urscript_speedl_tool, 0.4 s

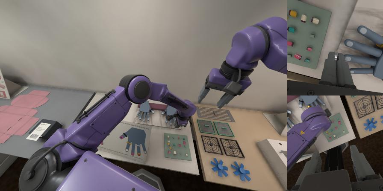R 258 285 240, 0 100 0, 92 0 -40, 60. L 231 630 307, 0 100 0, 0 0 100, 5. Base. Camera 705, 0 73 69, 100 0 0

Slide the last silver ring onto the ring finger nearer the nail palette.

speedl(in_tool([0.000, 0.000, 0.000, 0.00, 0.00, 0.00]), a=5) # right
rq_move(92) # right
speedl(in_tool([-0.001, 0.053, 0.004, 0.00, 0.00, 0.00]), a=5) # left
rq_move(254) # left
set_base([0.000, 0.000, 0.000])
